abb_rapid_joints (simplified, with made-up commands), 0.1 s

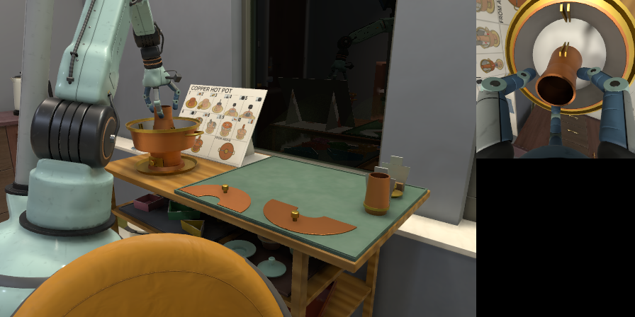R joints -58 22 86 -20 55 -111, 332 466 208, 20 11 -97, -98 6 -20, 73, tips 0 -44 146, 40 23 146, -38 22 146. Torso joints 145. Base. Camera -163 -704 389, 55 79 -28, 82 -57 -1
MoveAbsJ [-58.2,22.0,86.2,-19.5,55.3,-110.9], v10, fine, tool0;
g_MoveTo 73.0;
Set_thumb [0.0,-43.7,146.3];
Set_index [39.5,23.4,146.3];
Set_middle [-37.8,22.2,146.4];
Set_torso [144.8];
Set_base [0.0,0.0,0.0];

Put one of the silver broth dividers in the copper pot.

MoveAbsJ [-58.6,20.6,83.0,-18.7,59.7,-112.3], v150, fine, tool0;
g_MoveTo 75.5;
Set_thumb [0.0,-45.5,146.3];
Set_index [39.3,23.1,146.2];
Set_middle [-39.9,23.5,146.4];
Set_base [-0.1,0.1,0.0];
